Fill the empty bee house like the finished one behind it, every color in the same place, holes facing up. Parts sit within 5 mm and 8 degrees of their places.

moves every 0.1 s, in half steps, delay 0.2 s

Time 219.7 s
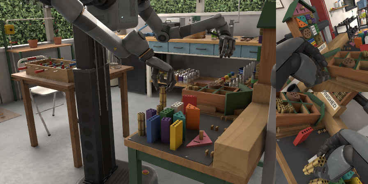C517 R523569505501600500599499487022t516526624i525564625m506564625r487541562e429476474 L609556592473585454481543588010t517466623i525440624m506440625r486440621e538533668

R570476565e555580487 L501500502
R572486568
R572490568
R570492568 L499500498
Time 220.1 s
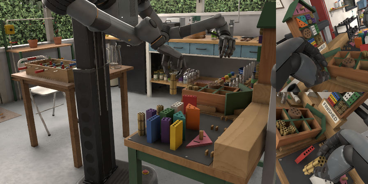C517 R539563521501600500599499487022t516526624i525564625m506564625r487541562e440491472 L609556592474585454481543588010t517466623i525440624m506440625r486440621e538533668

R570492568
R570492568e593560526
R571490567e597548531
R571492567e594540537
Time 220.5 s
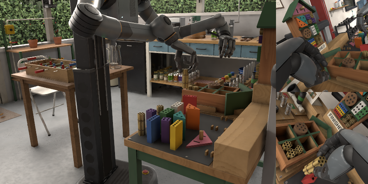C517 R553561534500600500599500487022t516526624i525564625m506564625r487541562e460508476 L609556592474585454481543588010t517466623i525440624m506440625r486440621e538533668

R561498559e580532538
R545506544e558522532
R526508525e533514521
R510504510
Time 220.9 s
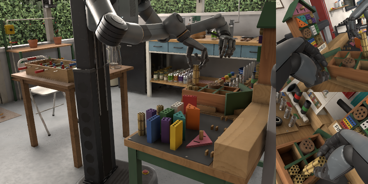C517 R566561546500600500599500487022t516526624i525564625m506564625r487541562e477515484 L609556592473585454481543588010t517466623i525440624m506440625r486440621e538534668

hold
hold
hold
R503508500
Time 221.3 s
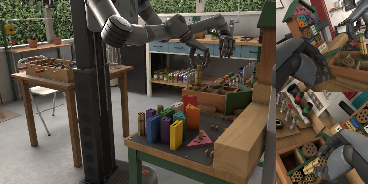C517 R567562548501600500599499487022t516526624i525564625m506564625r487541562e479516485 L609556592474585454481543588010t517466623i525440624m506440625r486440621e538534668

R504516499500498497500
R503518498
R500514497
R497514500
